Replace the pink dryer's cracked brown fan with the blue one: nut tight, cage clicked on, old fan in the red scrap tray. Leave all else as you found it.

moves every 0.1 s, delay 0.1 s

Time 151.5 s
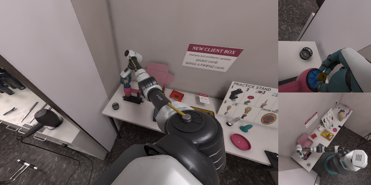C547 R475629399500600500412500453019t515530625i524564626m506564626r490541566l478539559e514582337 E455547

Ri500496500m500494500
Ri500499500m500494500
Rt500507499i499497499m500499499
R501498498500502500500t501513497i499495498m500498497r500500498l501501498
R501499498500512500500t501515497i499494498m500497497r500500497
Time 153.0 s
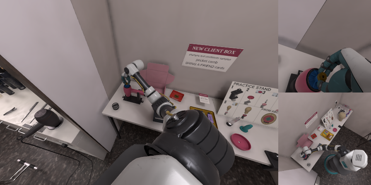C547 R475629399500600500424500565014t514532624i524560626m506560625r491541558l479541552e533608321 E455547

R499498498500559499500
R499498499500559499500
R499498499500559499500
R499498498500559499500
R499498498499560499500
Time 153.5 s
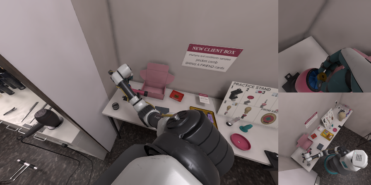C547 R475629399499600500511500599014t515532624i524560626m506560625r490542556l478542551e512613312 E455547

R499498498499558499500
R499498498499557499500
R500498498500541499500
R500497498499522499500
hold
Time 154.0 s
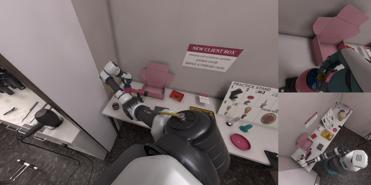C547 R475629399500600501585500553014t515532624i524560626m506560625r490542556l478542551e493599317 E455547

hold
Rt502514496i498492497m500494497r500501500
R499498498500496500500t501507499i499496499m500497499
R499499498500479500500t500499500i500501500m500501500r500499500
R500499498500460500500t500498500i500503500m500503500r500499500
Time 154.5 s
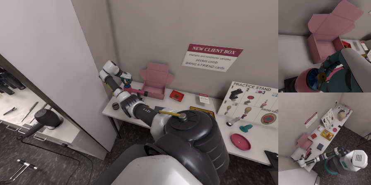C547 R475629399500600500587500549014t515531624i524560626m506560625r490542556l478542551e492598318 E455547

R501499498500447500500t500496500i500504500m500505500
R500498498501443500500t499495500i500507500m500507500r500499502l500499501
R500498499501441500500i500505500r500499506l501498505
R500498499500441500500t500499500i500503500m500503500r500499505l500498504
R500498499500441500500l501498506
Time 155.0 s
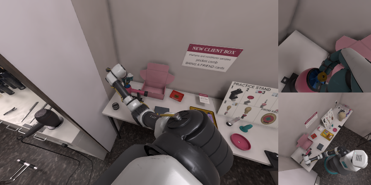C547 R475629399500600500524500597027t515526625i524568626m506567625r490541558l478541552e508612312 E455547

R500497498500441500500i500499500r500500502
R500498498500441501500r500500502l501499504
R500498498500441501500r500500502l500500502
R500498499499443501500r500500502
R500497499499444501500r500500502l500500501
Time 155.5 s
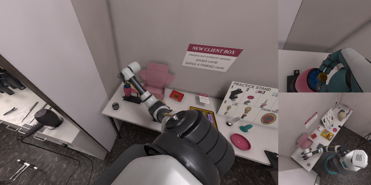C547 R474630399501600500432500574026t515526625i524567626m506568625r490540563l479539559e531610319 E455547

R500497499499445501500r500500502
R501498499500446501500r500500502
R500498500500452500500
R500497499500461500500
R499497498500467500500
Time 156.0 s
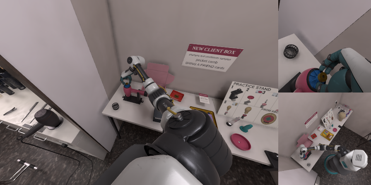C547 R475630399500600500400500494026t515526625i524567626m506568625r490540566l479539560e527596331 E455547

R501498498500471500500
R500498497500478500500
R500497497500488500500
hold
hold
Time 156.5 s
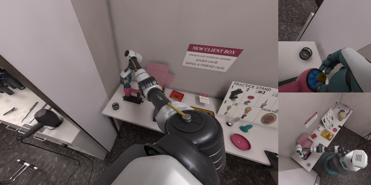C547 R474630399500600500412500453026t515526625i524567626m506568625r490540566l479539560e513581337 E455547

hold
Rt500506500i500493500m501495500
hold
Ri500493500m500495500
Rt500500499i500493500m500495500
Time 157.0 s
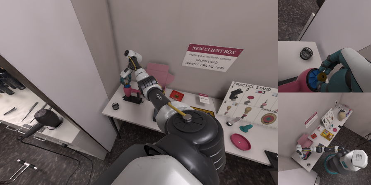C547 R475629399500600500412500453019t515530625i524563626m507564625r490540566l479539560e513581337 E455547

Ri499498499m500495500
R500498497500501500500m500495500
Rt500504499i499495498m500499499
R501498498501503500500t501510498i499492498m500498498r500500498l500501499
R501498499501511500500t501514497i499490498m500496497r500500497l501500497
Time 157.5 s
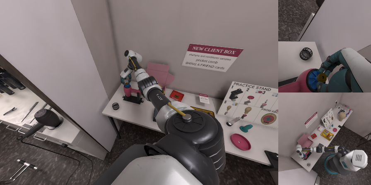C547 R474630399500600499412500453017t515528624i524560626m506560626r490540566l479539560e513582337 E455547

R501498498500521500500t501513497i499492498
R501498498500528500500r500500497l501501497
R501498498500532500500t503513496i498491497m499494498r500500497l501500497
R501498498500540500500t504514496m499493497
R500498498500548500500t504516496i497490497m499492497r500500497l500500498
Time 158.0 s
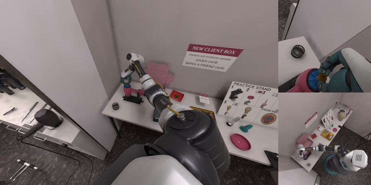C547 R475629399501600500401501485014t513530624i525558626m507561625r490540562l479540556e524594332 E455547

R500498497500553500500l500500498
R500498498501555500500i497489496r500501497l500500498
R500498498501556500500t504515495l500501498
R500498498501557500500
R500498498500559500500r499501498
